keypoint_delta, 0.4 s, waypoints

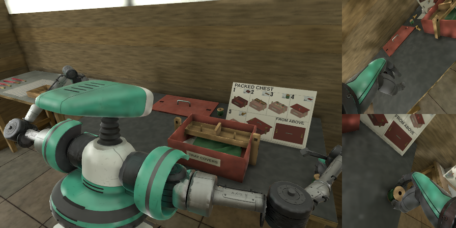R 563 661 625, 0 100 -1, 47 1 88, 39, tips 15 19 124, 24 72 125, 7 73 125, -10 40 66, -21 39 60. L -394 446 998, 0 100 0, -70 0 -72, 8, tips 15 -30 124, 15 -63 126, 6 -43 74, -10 -40 66, -22 -40 59. Base. Camera 1499, -3 47 88, 100 6 0

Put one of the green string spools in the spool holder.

R500500500508500515492500485t501513498i500494499m499493498r500500498l500501498 L500500500503500503497500497t500499500i500500500m500500499r500500500l500500500 B500500500
